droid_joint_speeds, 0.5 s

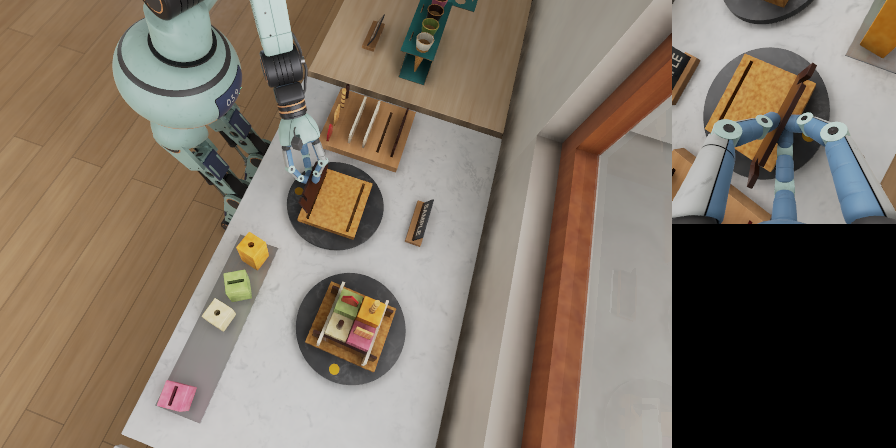R joints 20 21 139 -146 25 -50, 389 -224 916, 43 -44 -79, -89 -4 -46, 2, tips 0 -13 146, 7 5 145, -5 4 146. Torso joints 281. Base. Camera 556 -676 1734, -8 40 -91, 94 34 7

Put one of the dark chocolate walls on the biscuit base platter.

[-0.01, 0.06, 0.01, -0.07, 0.06, 0.07, 1.00, 0.000, 0.000, 0.000, 0.000, 0.000, 0.000, 0.000, 0.000, 0.000, 0.000, 0.000, 0.000, 0.000]
